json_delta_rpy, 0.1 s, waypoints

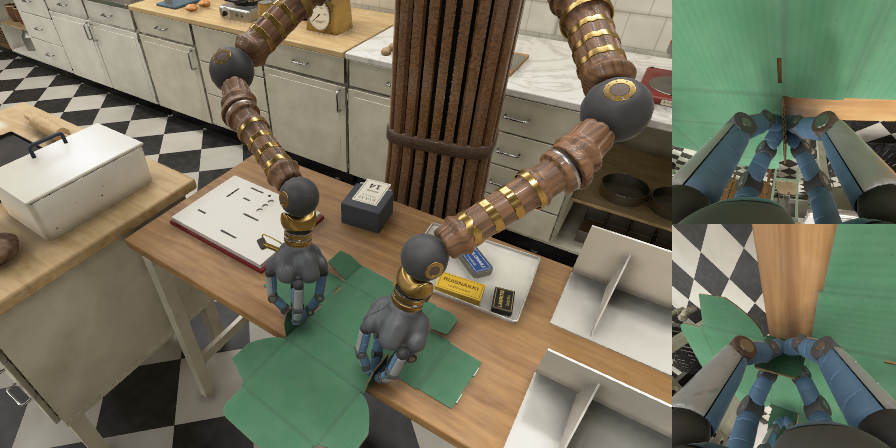R 781 -103 39, 33 5 -94, -50 86 -13, 3, tips 0 -11 178, 10 0 178, -1 12 179, -11 1 178. L 840 119 39, 27 -17 -95, -48 83 -28, 2, tips 0 11 178, 11 -1 178, 1 -11 178, -10 1 179. Base. Camera 1333 276 863, -69 -33 -65, -41 91 -3

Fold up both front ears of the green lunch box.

{"right": {"position": {"x": 0.2, "y": 0.2, "z": 0.9}, "rotation": {"roll": 0.0, "pitch": 0.0, "yaw": 0.1}, "grip": 0.00, "thumb": {"thumb_x": 0.0, "thumb_y": 0.4, "thumb_z": -0.5}, "index": {"index_x": -0.9, "index_y": 0.0, "index_z": -1.0}, "middle": {"middle_x": 0.0, "middle_y": -1.4, "middle_z": -1.0}, "ring": {"ring_x": 1.4, "ring_y": 0.0, "ring_z": -1.0}}, "left": {"position": {"x": -0.2, "y": -0.3, "z": 0.1}, "rotation": {"roll": -0.3, "pitch": -0.3, "yaw": -0.8}, "grip": 0.00, "thumb": {"thumb_x": 0.0, "thumb_y": -0.4, "thumb_z": -0.5}, "index": {"index_x": -0.9, "index_y": 0.0, "index_z": -0.9}, "middle": {"middle_x": 0.0, "middle_y": 1.0, "middle_z": -1.0}, "ring": {"ring_x": 1.4, "ring_y": 0.1, "ring_z": -0.9}}, "base": {"forward": 0.1, "left": 0.0, "turn_left": 0.0}}
